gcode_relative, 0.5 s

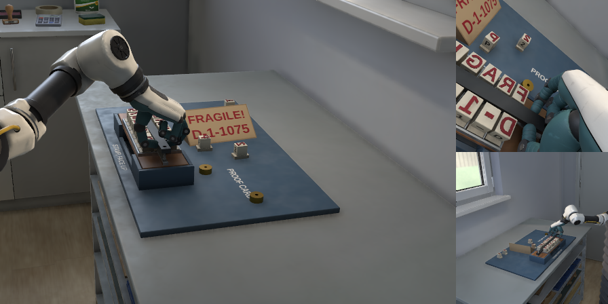R 357 -388 72, 0 0 -100, 77 -64 0, 6, tips 18 32 107, 18 61 108, 7 45 63, -10 42 56, -22 42 51. Base. Camera -491 -1035 548, 79 46 -41, 53 -85 5

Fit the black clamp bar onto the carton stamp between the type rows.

G91 G1 X-0.4 Y0.3 Z-12.5 A0.0 B0.0 C0.0 S0.0
